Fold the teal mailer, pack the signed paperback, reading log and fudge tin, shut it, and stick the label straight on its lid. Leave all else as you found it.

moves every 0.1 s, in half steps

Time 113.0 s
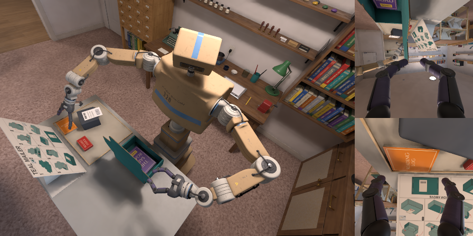C553 R350742404463585461573501432126t500428646i500572646e407658471 L500687306414534539459500409026t500522646i500479647e611652310

R516498520 L516498520 B514501500
R514498520 L514496522 B512502500
R514496518 L514496518 B510501499
R512494512 L514496514 B508501499
R506496508 L508498508 B505501500
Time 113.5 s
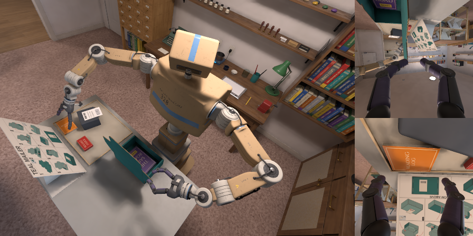C553 R350742403464585461573500432126t500428646i500572646e405657472 L499686306414534539459500409026t500522646i500479647e612652306

R504498504 L504498504
hold
hold
R502496502
hold
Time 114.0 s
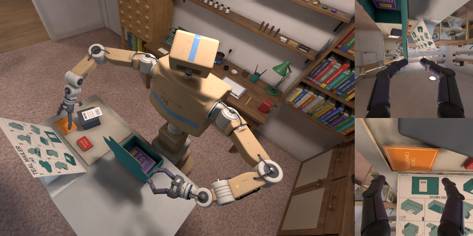C553 R350742403464585461573500432126t500428646i500572646e404657472 L499686306415534539459500409026t500522646i500479647e612652306

hold
hold
hold
R502496498514500486500
R500496496528502474500
R500494494530504470500
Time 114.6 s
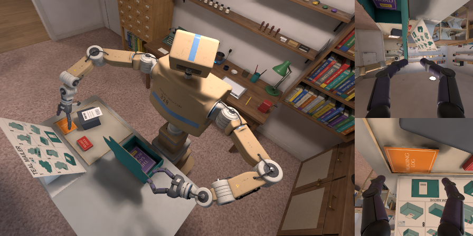C553 R350742403472591470573500432126t500428646i500572646e404656462 L499686306415534539459500409026t500522646i500479647e612652306

R502496496528504472500
R504492496522502478500
R506488496
hold
hold
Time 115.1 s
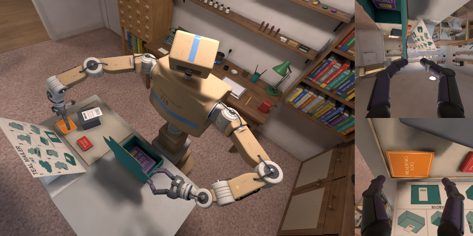C553 R350741402485598485572500431126t500428646i500572646e407657440 L499687306415534539459500409026t500522646i500479647e613652306

hold
hold
hold
R506498504
hold
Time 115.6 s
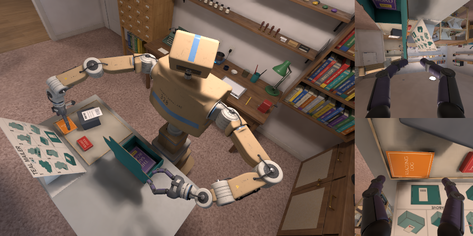C553 R350742402485598485572500431126t500428646i500572646e407657440 L499687306415534539459500409026t500522646i500479647e612652306

R506498504
hold
hold
R500534508t500498500i500502500e508532480
R496568514500498500500e516562468
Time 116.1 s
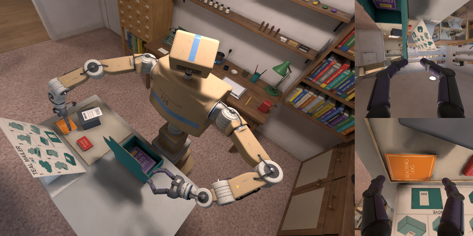C553 R350747403486598485572500431126t500426646i500573646e408659439 L500687306415534539459500409026t500522646i500479647e612652306

R498560510500496500500e516556470
R502536504
R510518498
R516512492t500505500i500493500
R514508494t500508501i500494502
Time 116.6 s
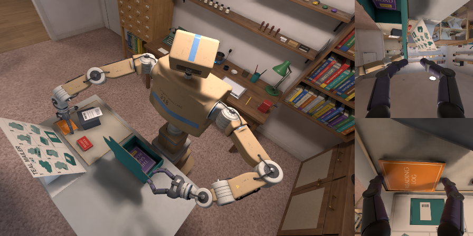C553 R350756403485598485573501432126t500424645i500570647e410668435 L500686306415534539459500409026t500522646i500479647e612652306

R512508496t500510503i500489503
Rt500513504i500488503
Rt500511503i500487502
Rt500510503i500487503
Rt500511503i500484503
Rt500513503i500482503
Rt500514503i500481503
R506500502t500515503i500478503
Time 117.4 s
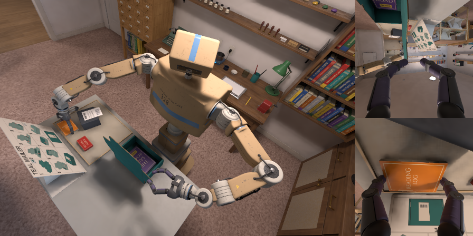C553 R351756402486598484573500432120t500430647i500566647e410668435 L500687306415534539458500409026t500522646i500479647e612652306

R506470502t500516503i500477503
R508434504t500517503i500475503
R510406506t500518503i500473503
R520398504i500472503
R554420499t500519503i500470503
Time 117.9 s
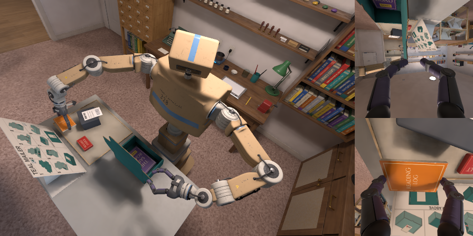C553 R352739402485598484573500432119t500431646i500566647e406654444 L499686306415534539459500409026t500522646i500479647e613652306

R588454495t500521504i500468503
R606474491500498498500
R612488492t500523504i500465503
R612496490500498498500t500524504i500464503
R612498490500498498500t500525504i500462502
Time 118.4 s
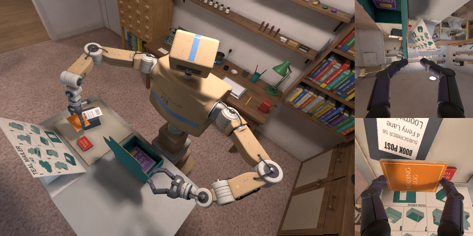C553 R378733399485598484574501433119t500431646i500566648e404649460 L499686306415534539458500409026t500522646i500479647e612652306

R614498490500498498500t500526504i500461502
R612498492500498496500t500527504i500459502
R612498492502496496500t500528503i500457501e502490470
R612498490e505478456
R612498490500498498500t500530504i500454501e509474444
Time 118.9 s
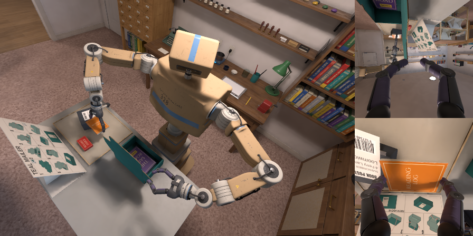C553 R408732396485598484576501435118t500431646i500566647e405647456 L499687306415534539458500409026t500522646i500479647e612652306

R612498490500498498500t500531503i500453500e513476434
R612498488i500451500e519472420
R612498486502498498500t500533503i500450499e531468404
R608498473e541478395
R603500461502498498500e556478391
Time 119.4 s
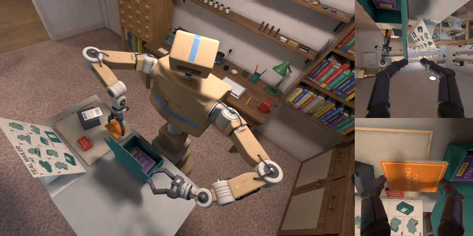C553 R438732392486598484577501436118t500431646i500566647e412639432 L500687306415534539458500409026t500522646i500479647e612652306

R595500449500496498500e565476397
R587498439e571486407
R579498429e567500421
R577498423500498498500e569508429
R573498423e571510437
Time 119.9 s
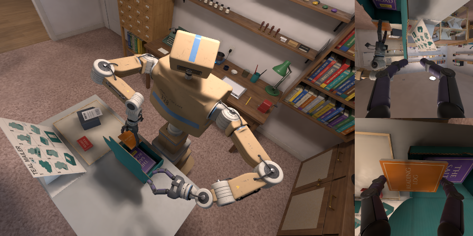C553 R462733374487598484578501437118t500431646i500566647e432637408 L500687305415534539459500409026t500522646i500479647e612652306

R571498423498496500500e577510443
R573498423
R569498429
R543496457
R512496486
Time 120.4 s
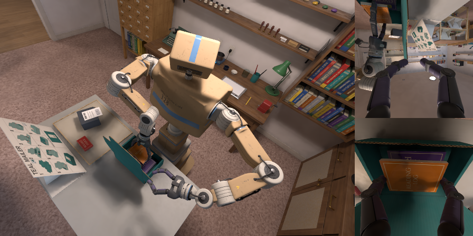C553 R480733355487598485579501439118t500431646i500566647e452640396 L500687305415534539459500409026t500522646i500479647e612652306

hold
R496498504
R500502500
R498528486500498500500
R496558476i500449499
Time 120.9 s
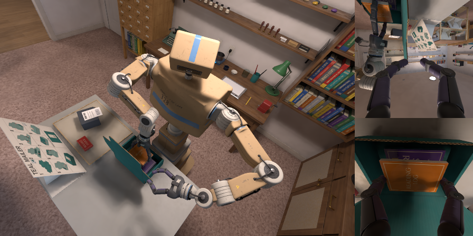C553 R479736353487598484579500439118t500431646i500566647e452642395 L500687306415534539459500409026t500522646i500479647e612652306

R496570484
R498568496t500524504i500461502
R498550504t500508502i500487503
R500532506t500499500i500501500e500538498
R500514506t500497500i500503500
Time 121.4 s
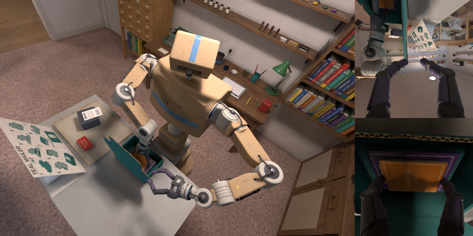C553 R479752351487598484580501439121t500430646i500567647e454654393 L500687306415534539459500409026t500522646i500479647e612652306

Rt500496500i500504500
Rt500496500i500505500
Rt500498500i500505500
Ri500504499
Ri500503499
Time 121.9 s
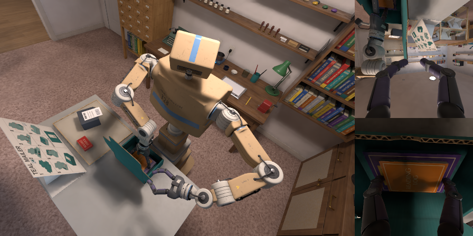C553 R479752351487598484580500439126t500425646i500575647e454655393 L500687305415534539459500409026t500522646i500479647e612652306

Rt500501500
hold
R500498502
hold
R500474504i500499500
R500430506
R496406518t500503501i500495502
